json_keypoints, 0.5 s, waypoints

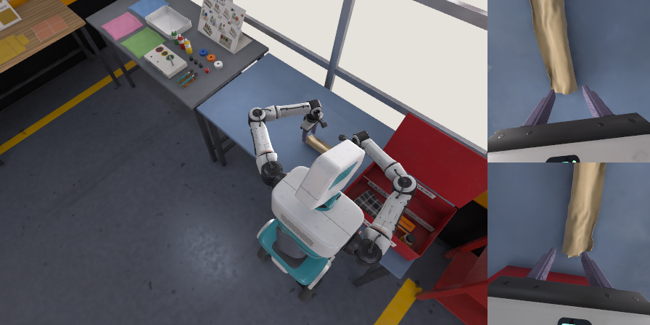R 478 74 60, 0 0 -100, 100 0 0, 66. L 479 349 60, 0 0 -100, -100 0 0, 70. Base. Camera -374 -150 1489, 29 40 -87, 71 -70 -8
{"right": {"points": [477.2, 74.4, 179.7, 434.6, 74.2, 59.6, 520.5, 74.3, 59.9]}, "left": {"points": [479.4, 348.4, 179.7, 434.5, 348.8, 59.8, 524.0, 348.5, 59.7]}, "base": [0.0, 0.0, 0.000]}

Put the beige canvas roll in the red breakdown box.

{"right": {"points": [477.4, 74.3, 168.8, 432.5, 74.3, 48.7, 522.9, 74.2, 48.9]}, "left": {"points": [479.2, 348.7, 168.6, 434.4, 349.1, 48.6, 523.9, 348.7, 48.6]}}
